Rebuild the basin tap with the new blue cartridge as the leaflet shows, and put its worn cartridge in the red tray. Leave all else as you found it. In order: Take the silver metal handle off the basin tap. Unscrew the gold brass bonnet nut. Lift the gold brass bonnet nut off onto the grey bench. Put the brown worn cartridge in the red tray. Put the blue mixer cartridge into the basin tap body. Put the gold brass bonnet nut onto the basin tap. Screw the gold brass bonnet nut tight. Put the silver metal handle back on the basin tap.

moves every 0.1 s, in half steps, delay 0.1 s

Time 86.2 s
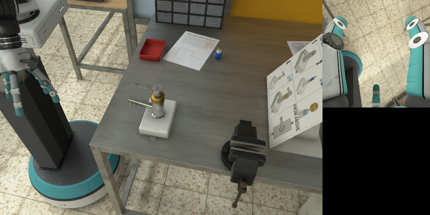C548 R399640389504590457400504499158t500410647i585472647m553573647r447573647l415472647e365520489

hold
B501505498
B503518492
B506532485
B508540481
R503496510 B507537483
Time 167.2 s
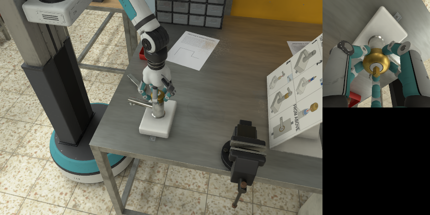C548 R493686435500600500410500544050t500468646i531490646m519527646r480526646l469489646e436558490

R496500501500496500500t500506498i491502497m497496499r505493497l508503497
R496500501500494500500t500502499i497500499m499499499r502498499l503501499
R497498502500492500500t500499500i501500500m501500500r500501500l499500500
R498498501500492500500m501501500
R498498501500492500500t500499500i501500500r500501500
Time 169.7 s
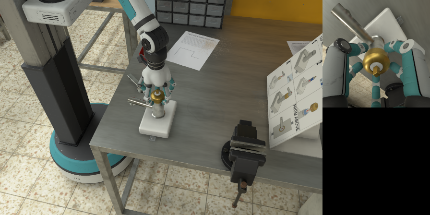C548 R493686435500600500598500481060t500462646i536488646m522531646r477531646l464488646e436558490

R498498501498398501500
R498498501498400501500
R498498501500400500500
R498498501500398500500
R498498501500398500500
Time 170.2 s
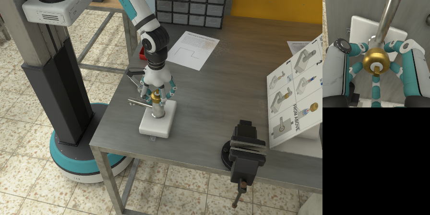C548 R493686435500600500572500570060t500462646i536488646m522531646r477531646l464488646e436558490

R498498501500402500500
R498498501500434500500
R498498501500474500500
hold
hold
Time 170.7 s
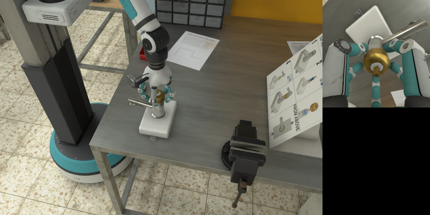C548 R493686435499600500521500598060t500462646i536488646m522531646r477531646l464488646e437558490

hold
hold
R497498502
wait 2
R498498501499502498500t500501500
R498498501500506500500t500504500i497501500m498498500r502497500l504501500
R498498501500508500500t500505500i496501500r503497500
R498498501500508500500t500505500m498497500
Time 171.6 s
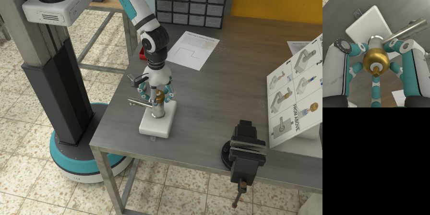C548 R493686435500600500523500597059t500463646i536488646m522530646r477530646l464488646e437558490

R497498502500506500500t500504500i496501500m498497500r503497500l504501500
R497500502500512500500t500499500m498497501
R498500501500548500500t500499499i500501500r500501500l503501500
R498500501500584500500t500510496i488504495m493491495r507490495l512504495
R498498501500600500500t500519492i477508489m486481489r514480489l523508489
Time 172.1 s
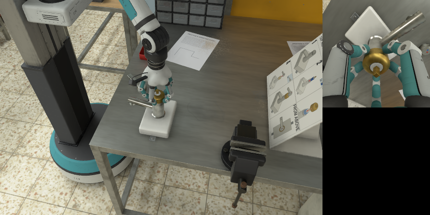C548 R493686435500600500542500591052t500465647i532489647m520528647r480528646l468490647e437558490

R498498501499602498500t500524489i470511483m482475483r518474484l530509483
R498498501499602498500t500522490i472510485m483476485r517476485l529509484
R498496501500602500500t500520491i474510486m484478486r516477487l526508486
R498496501502602499500t500519491i475509487m485479487r515478487l525507487
R500496503500602500500t500519492i476509488m486480488r514479488
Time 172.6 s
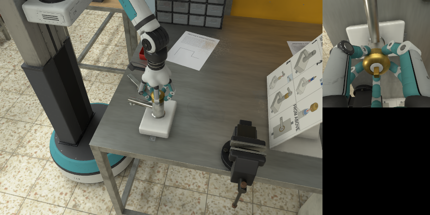C548 R493686435500600500598500518048t500469646i530489645m519526646r482526645l470491646e437558490

R500496503500604500500t500518492l524507488
R498496501499604498500i477509488
R498496501499602498500i477509489m486480489r514480489l523507489
R498496501500602500500
R498496501500602500500
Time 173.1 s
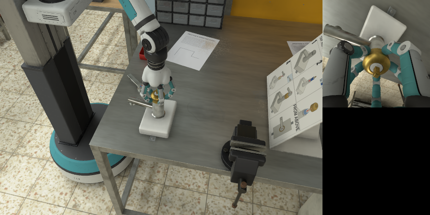C548 R493686435500600500570500429048t500468646i530489646m519526646r482526645l470491646e437558490

R498496501499602498500
R498496501499602498500t500517492i478509489m487481489r514481489l522506489
R498496501500602500500
R498496501500604500500
R498496501500604500500
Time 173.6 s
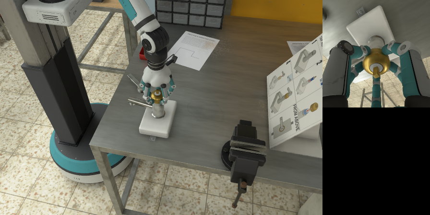C548 R493686436500600500481500402048t500468646i531489646m519527646r482526646l470491646e437558490

R498496501500602500500
R498496501500602500500
R498496501498602501500
R498496501498602501500
R498496501500602500500t500518492i477510489m487480489r514480489l523507489
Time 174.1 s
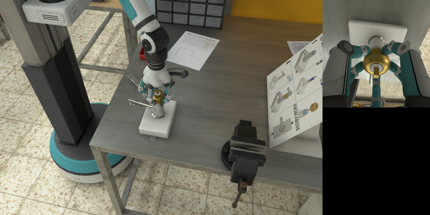C548 R493687436500600500408500461048t500468646i531489646m519527646r482527646l470491646e437558490

R496496501499602498500
R497496502500600500500
R497496502500568500500
R497496502500528500500
hold
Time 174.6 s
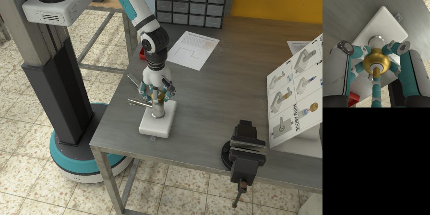C548 R493687435500600500411500545048t500469646i531489646m519526646r482527646l470491646e436558490

hold
R497494502500496500500t500515494i481509491m489484492r512483491l519505491
R497494502500492500500t500506498i492504497m495493497r505493497l508502497
R497496502500492500500t500499500i500499500m501500500r501500500l500501500
R497496502500492500500m501500500r500501500l499500500
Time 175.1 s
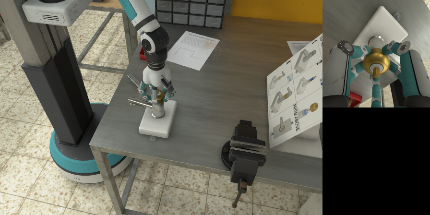C548 R493687435500600500411500545049t500468646i531490646m519527646r481526646l470490646e436558490

R498496501500492500500i501500500m501500500
R498496501500486500500t500500499m500501500r500501500l500500499
R498498501500452500500t500499500i502500500m501502500r499502500l499500500
R498498501500416500500t500497500i503499500m502502500r499503500l497500500
R498498501500400500500i502499500l497500500
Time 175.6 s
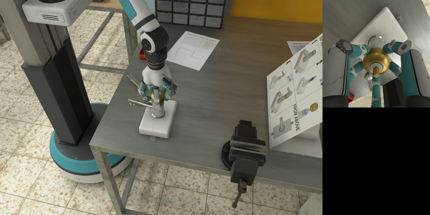C548 R493686435500600500404500526054t500466646i533489646m520529646r480528646l467489646e436558490

R498498501500398500500r499501500
R498498501500398500500t500499500i501500500l498499500
R498498501500398500500t500499500m500501500r499500500
R497498502500398500500i501500500r499501500
R497498502500398500500t500499500i501500500
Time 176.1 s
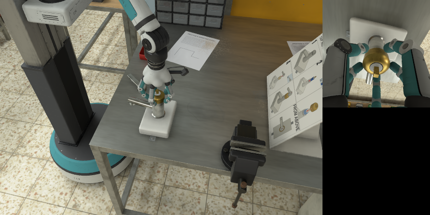C548 R493686435500600500423500436058t500463646i535488646m522530646r479530646l464489646e437558490

R498498501500398500500m501501500r499501500
R498498501500398500500
R498498501500398500500
R498498501500398500500
R498498501500398500500
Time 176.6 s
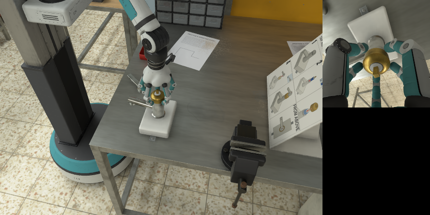C548 R493686436500600500510500400061t500462646i536488646m523531646r478531646l464489646e437558490

R498498501500398500500
R498498501500398500500
R498498501500398500500
R497498500500398500500
R497498500500398500500
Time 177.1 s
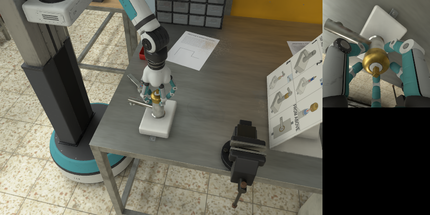C548 R493686436500600500588500452061t500462646i536488646m523532646r478531646l464489646e437558490

R498498501500398500500
R498498501500398500500
R497498502500398500500
R497498502500398500500
R498498501500398500500
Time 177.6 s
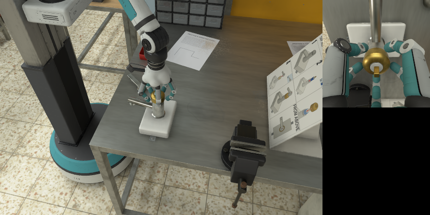C548 R493686435500600500589500545061t500462646i536488646m523532646r478531646l464489646e436558490

R498498501500398500500
R498498501500400500500
R498498501500432500500
R498498501499474498500
hold
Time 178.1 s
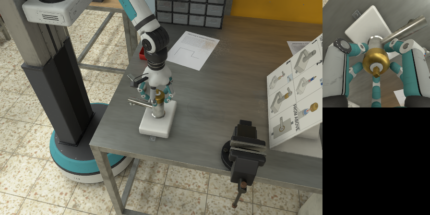C548 R493686435500600500523500597061t500462646i536488646m523532646r478531646l464489646e437558490

R498496501500500500500
hold
hold
R497500502500504500500i499500500m500499500
R497500502500506500500t500504500i496501500m498497500r502497500l504501500
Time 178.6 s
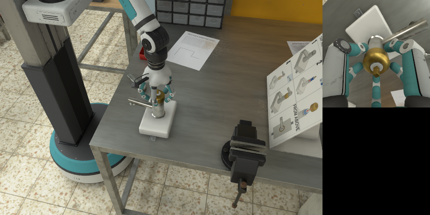C548 R493686435500600500521500598061t500462646i536488646m523532646r478531646l464489646e436558490

R498498501500508500500m497496500r502496500
R498498501500508500500t500504500i496502500
R498500501500508500500t500504500i496502500m497496500r502496500l504501500
R498500501500514500500t500504499i494502498m496495498r504495498l506502498
R498498501500546500500t500514494i480506491m488483491r512484491l520506491
